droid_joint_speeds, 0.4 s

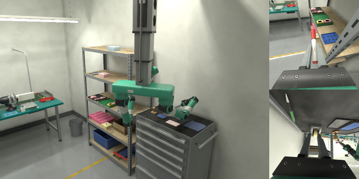R joints 28 52 73 -118 110 120, 502 -238 567, 35 75 -56, -90 44 2, 22. L joints -3 20 144 132 112 19, 359 347 569, 53 66 -54, 81 -59 7, 15. Torso joints 237. Base. Camera -1527 -442 1390, 90 31 -30, 32 -95 1

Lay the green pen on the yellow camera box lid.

[0.09, 0.13, -0.52, -0.31, -0.38, -0.24, 0.73, 0.00, 0.00, 0.00, 0.00, 0.00, 0.00, 1.00, 0.000, 0.001, 0.000, 0.001]
